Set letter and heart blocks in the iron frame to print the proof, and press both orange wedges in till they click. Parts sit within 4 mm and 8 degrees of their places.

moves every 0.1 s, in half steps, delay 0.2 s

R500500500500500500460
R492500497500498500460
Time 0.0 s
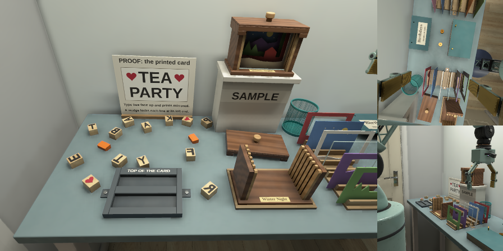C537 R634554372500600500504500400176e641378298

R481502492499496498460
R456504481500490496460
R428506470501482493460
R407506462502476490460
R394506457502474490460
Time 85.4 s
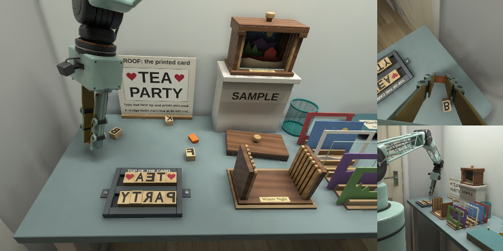C537 R436601365481597482432500573033e531469312

R486528465497534499500
R495530485499514498500
R498528496
R499524498498502501500
R500514500
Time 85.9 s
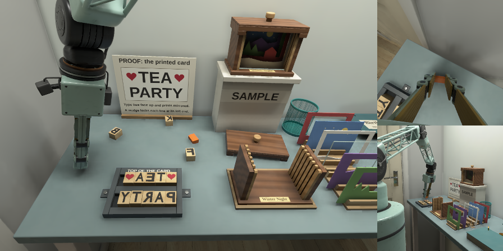C537 R432607354477597491462500592033e528458302

hold
hold
hold
R500500500500500500514
hold
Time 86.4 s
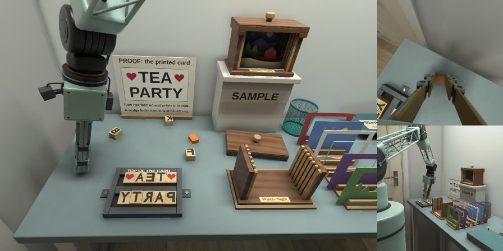C537 R432609354477597490462500593033e528460303

hold
hold
R500500500499498503500
R501498502497498508500
R505496502492500517500
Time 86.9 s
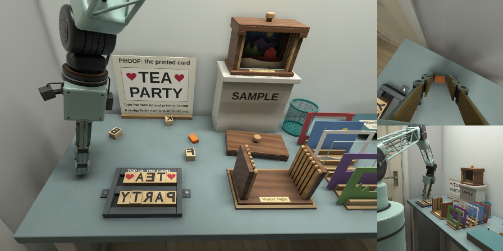C537 R431609354476597490462501593047e528460303

R508494503489500527500
R511496504485500534500
R511498504484500536500
R511498504484500536500
R512498506483500539500
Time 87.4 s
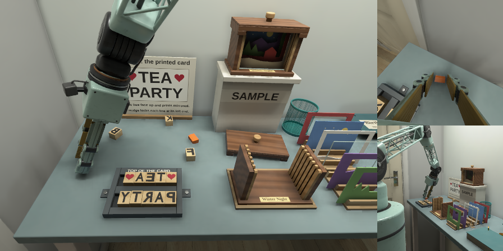C537 R433609354458589482462500592047e534456309

R509500505480500543500
R510502506479500545500
R512504506479500550500
R511506504476500558500
R510508506478500552500
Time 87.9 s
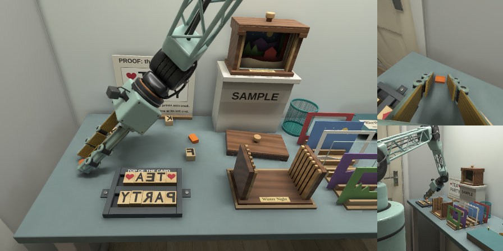C537 R435608355430565471462500593047e544461322

R506508508484500541500
R504500503490500525500
R502502499494500512500
hold
hold
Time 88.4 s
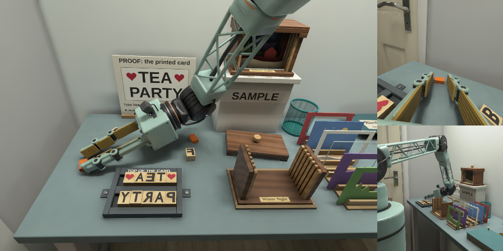C537 R437610356413535465462500593047e551481334

hold
hold
hold
R502506499
R502508499500500500460
R503506501500502500460
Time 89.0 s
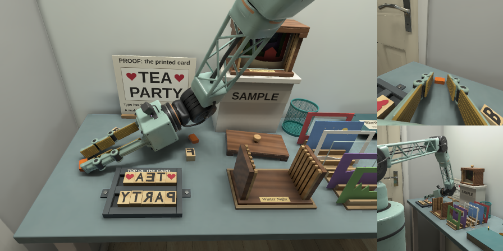C537 R437610356413534465462500593047e551482335

R500502500500500500460
R500500500500500500460
R500502500
hold
hold
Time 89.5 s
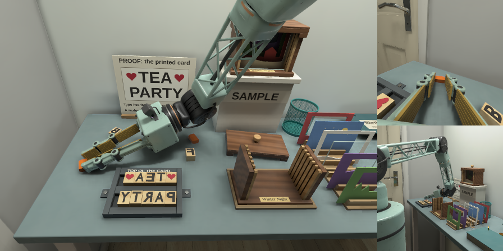C537 R438611356413534465463500593034e551483335

hold
hold
hold
R500488500
R502474499501500497500
R508460494506502484500
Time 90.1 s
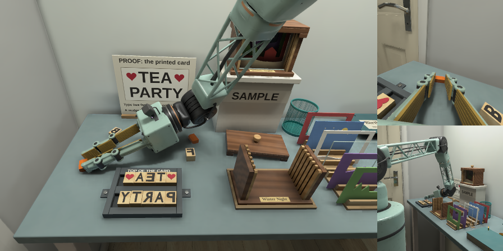C537 R438611356413534465463500593033e551483335

R514456487510506471500
R520460482513508458500
R524472480515508448500
R526480479516508446500
R522484481517508448500
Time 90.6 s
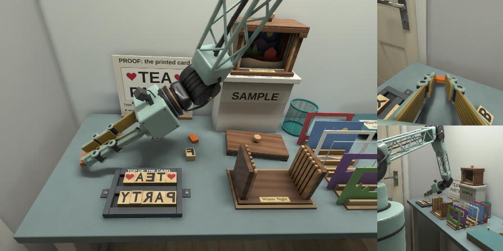C537 R441601353420553473468501595033e551462328

R519486484515508451500
R516490486512508455500
R515492489511508462500
R513494490510508464500
R511496490509506467500
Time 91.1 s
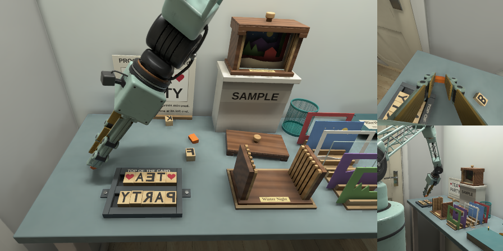C537 R447598349446583486476501597033e547438310

R510498489507506468500
R511498490507506468500
R510496489508508465500
R512498488507508463500
R514500487508508456500
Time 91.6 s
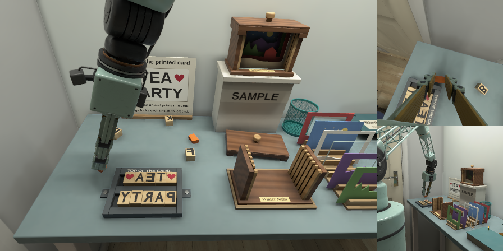C537 R450597346470595493481501598033e541433299

R518502487509510449500
R519504484509512445500
R519508484508512443500
R518512487507510448500
R514516491505506460500
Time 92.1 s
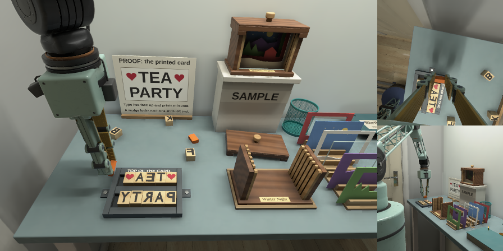C537 R455597342510599499491502600033e528441290

R511512495504504476500
R505508497
hold
R498500501500500500500
hold
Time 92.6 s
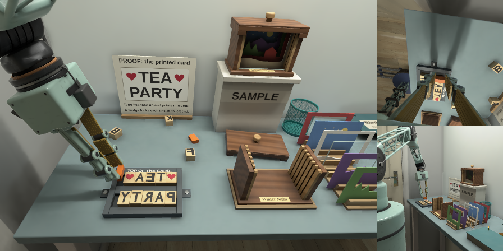C537 R457599340534594501496500600033e517460287

R500500500
hold
R500504500
R501512502
R501520502
R501522502
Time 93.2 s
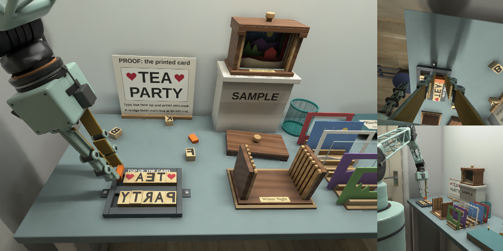C537 R457599340534594501496500600033e516460287

R500520500
R500518500
R500512500
R500506500
hold
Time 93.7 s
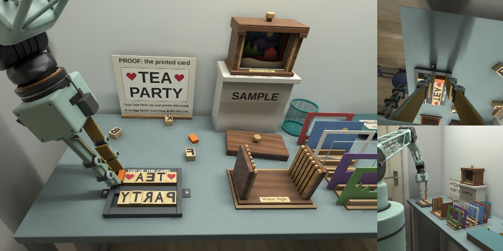C537 R457605340534594501496500600033e515464287

hold
hold
R503500501499500498513
hold
hold
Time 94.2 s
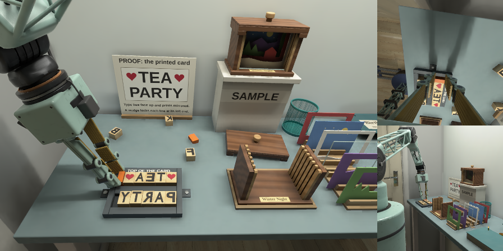C537 R457605340534594501496500600033e516464288

R500500500
hold
hold
R500494500
R500482500
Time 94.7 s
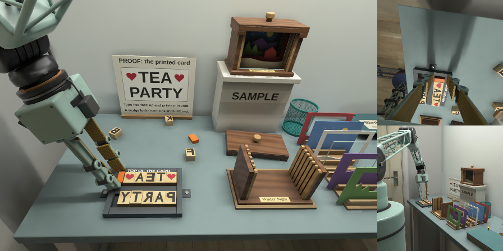C537 R457606340534594501496501600046e515465288

R502472499501500506460
R504474500499500522460
R508480498499500536460
R509488500497500541462
R508498498496502539500
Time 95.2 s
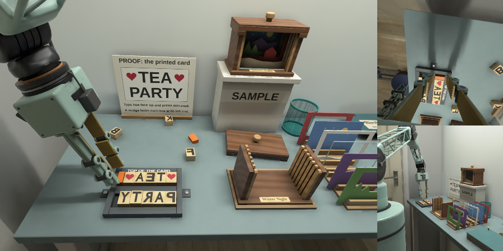C537 R458601340528596501496500600038e519456287

R507504501498502528500
R505506502499500516500
R500510500
R500510500498500501500
R499506503
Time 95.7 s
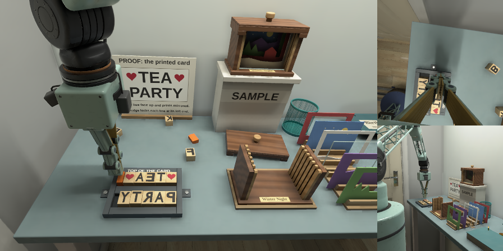C537 R459601340501600501496499600000e531437290

R501506502
R500508500
R499508498
R500508500
R502510499
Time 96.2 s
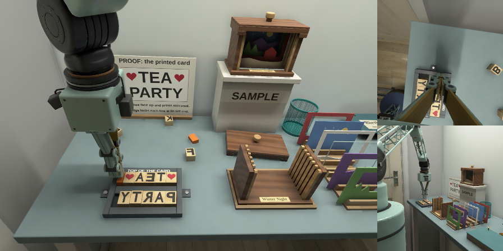C537 R459603340501600500496500600000e530438291

R500512500
R500514500
R500518500
R500524500
hold
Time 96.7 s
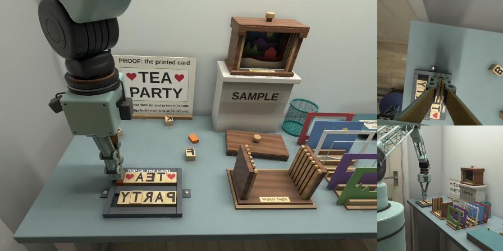C537 R459605340501600500496500600000e530440291

hold
R500508500
R500492500
R503480501
R507474506500498500540
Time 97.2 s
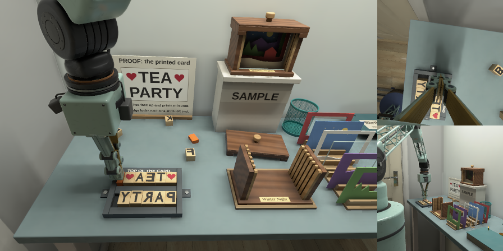C537 R459605340501600500496500600000e530440291

R528478527500494500540
R550486549500488500540
R569492567498484501540
R578502572497482499538
R582506576499480498500
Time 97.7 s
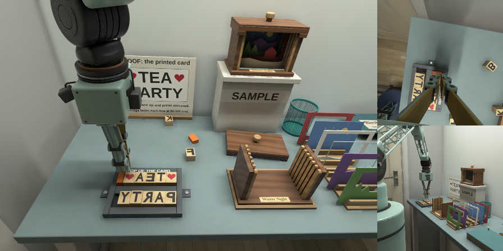C537 R465600345500600501491499600009e534435293

R583504578500480500500
R582502576502482499500
R582504576501482497500
R581504577501480497500
R581506577502480499500
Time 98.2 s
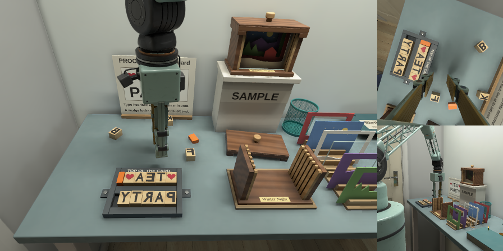C537 R487601366499600499474501596047e548433307

R575510569502482499500
R561512555502486499500
R540516538501492497500
R523516520503496496500
R506510508
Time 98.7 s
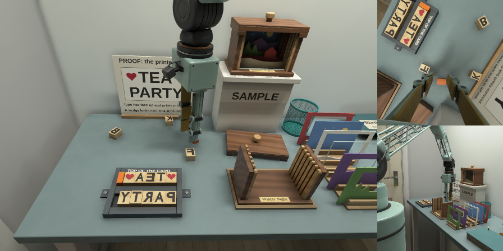C537 R507603384499600499458501591047e560435320

R501502502
R500498500502500499500
hold
hold
R497510499
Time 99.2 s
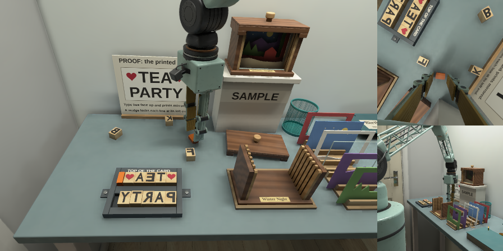C537 R510605387500600500456500590047e561437322

R497522499
R497528499
R500524500
R500514500501500502500
hold
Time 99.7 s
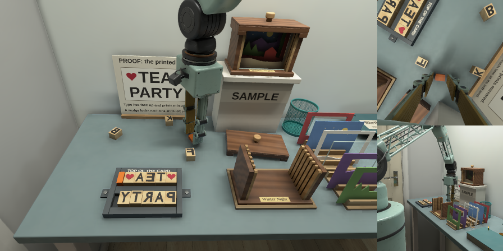C537 R509608387501600500456501590047e560439322

hold
R500500500500500500460
R500500500500500500460
R500500500500500500460
R500500500500500500460
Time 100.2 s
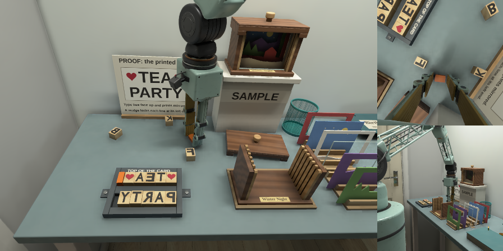C537 R509610387500600500456500590047e559440323

R500500500500500500465
hold
hold
hold
hold
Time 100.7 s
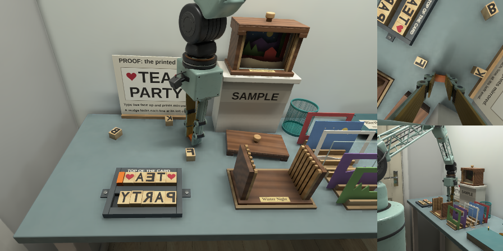C537 R509610387500600500456500590033e559440323

hold
R500488500
R495474498
R476460491500508500500
R452456483499516498500
R423470472499526498500
